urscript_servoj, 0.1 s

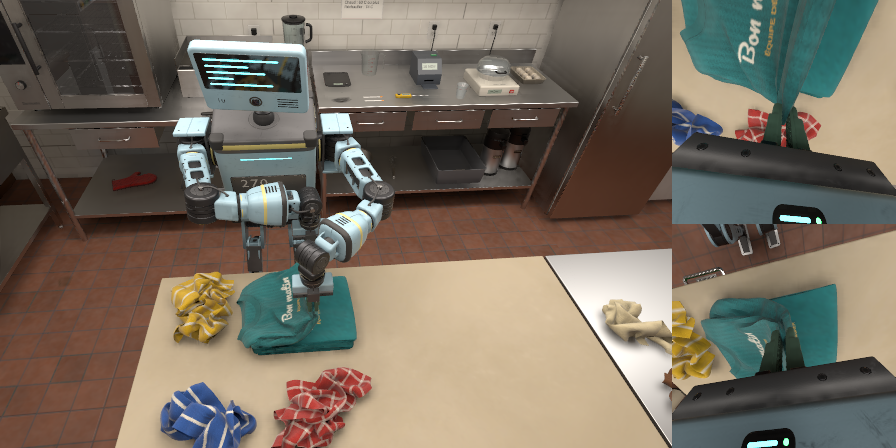R joints 108 -8 -94 90 93 -86 97, 342 131 1019, 1 0 -100, -1 100 0, 7. L joints 104 20 -89 70 -91 90 -130, 574 125 1022, 1 0 -100, 0 100 0, 8. Torso joints 489. Base. Camera 1308 86 2004, -74 10 -67, 11 99 3
servoj([1.8854, -0.1394, -1.6402, 1.5766, 1.6207, -1.4953, 1.6997]) # right
rq_move(239) # right
servoj([1.8111, 0.3536, -1.5555, 1.2190, -1.5908, 1.5755, -2.2728]) # left
rq_move(237) # left
set_torso([0.489])
set_base([0.000, 0.000, 0.0000])

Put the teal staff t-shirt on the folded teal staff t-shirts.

servoj([1.8679, -0.1657, -1.6521, 1.5460, 1.6050, -1.4837, 1.6962]) # right
rq_move(245) # right
servoj([1.7966, 0.3730, -1.5608, 1.2282, -1.6006, 1.5601, -2.2825]) # left
rq_move(242) # left
set_base([0.000, 0.000, 0.0001])
